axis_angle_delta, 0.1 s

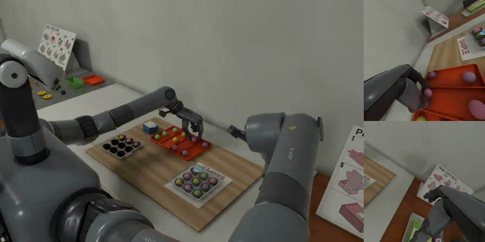R 481 -326 242, -1 0 -100, 99 -13 -1, 96, tips 17 -13 122, 29 106 123, 6 107 125, -18 107 121. L 727 198 34, 6 -12 -99, -62 78 -13, 9, tips 17 -29 124, 25 -64 125, 6 -44 75, -13 -40 66. Camera -87 -590 750, 60 63 -49, 72 -69 -1

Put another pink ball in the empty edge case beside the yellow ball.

right position: 0.0 0.0 0.0
left position: 0.0 0.1 0.2; gripper: 0.0; thumb: 0.1 -0.2 0.0; index: -0.1 0.4 -0.1; middle: 0.0 0.0 -0.3; ring: 0.0 0.0 -0.3
